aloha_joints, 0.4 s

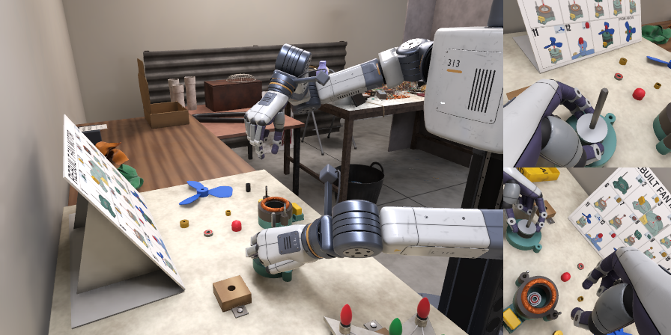R joints 62 38 -49 106 53 -86 32, 590 -142 174, 0 0 -100, 94 34 0, 17, tips 15 24 125, 16 68 126, 6 43 74, -10 40 66, -22 39 60. L joints 57 27 -59 65 95 -46 11, 670 47 42, -24 -66 -71, -94 33 1, 36, tips 15 -21 124, 24 -72 125, 6 -72 125, -10 -43 56, -22 -41 51. Torso joints 665. Base. Camera 942 578 462, -36 -85 -38, -92 40 -2
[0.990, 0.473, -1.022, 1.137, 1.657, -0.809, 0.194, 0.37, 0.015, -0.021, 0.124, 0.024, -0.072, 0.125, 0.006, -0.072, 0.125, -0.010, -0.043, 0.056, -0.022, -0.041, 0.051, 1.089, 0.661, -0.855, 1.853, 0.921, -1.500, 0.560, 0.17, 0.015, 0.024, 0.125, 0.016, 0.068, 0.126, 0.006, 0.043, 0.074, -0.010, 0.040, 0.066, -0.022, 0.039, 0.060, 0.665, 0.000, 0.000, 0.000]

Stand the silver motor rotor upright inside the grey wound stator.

[0.990, 0.474, -1.022, 1.138, 1.657, -0.810, 0.196, 0.22, 0.019, -0.055, 0.112, 0.022, -0.054, 0.120, 0.005, -0.055, 0.119, -0.010, -0.043, 0.056, -0.022, -0.041, 0.051, 1.149, 0.455, -0.930, 1.689, 0.818, -1.498, 0.598, 0.08, 0.015, 0.031, 0.124, 0.016, 0.060, 0.125, 0.006, 0.043, 0.074, -0.010, 0.040, 0.066, -0.021, 0.039, 0.059, 0.665, 0.000, 0.000, 0.000]
